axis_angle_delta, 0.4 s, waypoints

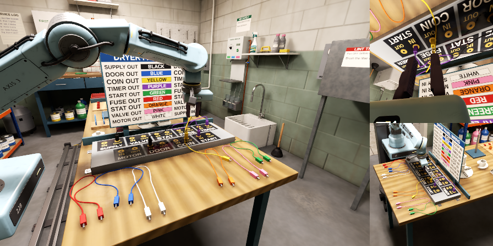R 725 -14 161, 2 13 -99, -98 20 1, 24. Base. Camera 445 -574 358, 40 85 -35, 91 -42 1

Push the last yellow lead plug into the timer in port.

position: 2.3 -2.2 -1.0; rotation: -0.90 0.11 0.43 18.2
base: 0.0 0.0 0.0
